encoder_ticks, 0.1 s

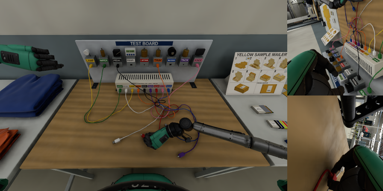R joints 40 53 -78 108 113 -38 -151, 323 -14 13, 46 66 -60, -85 53 -7, 4, tips 14 33 124, 16 60 125, 7 45 63, -10 43 56, -22 41 51. L joints 42 94 -36 99 151 -58 -144, 491 358 349, 83 -27 -49, 34 94 6, 12, tips 16 -28 124, 15 -65 126, 6 -43 74, -10 -40 66, -21 -39 59. Torso joints 311. Base. Head 0 43. Camera 109 0 567, 69 0 -73, 0 -100 0
2504,2652,1157,3278,3334,1613,329,4,14,33,124,16,60,125,7,45,63,-10,43,56,-22,41,51,2528,3121,1640,3178,3771,1386,414,12,16,-28,124,15,-65,126,6,-43,74,-10,-40,66,-21,-39,59,311,0,0,2048,2048,2538

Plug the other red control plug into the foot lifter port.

2504,2652,1156,3278,3332,1612,331,0,15,36,123,16,57,124,7,45,63,-10,42,56,-21,41,51,2528,3120,1640,3178,3770,1386,414,12,16,-27,124,16,-65,126,6,-43,74,-10,-41,66,-22,-39,60,310,0,0,2048,2048,2538
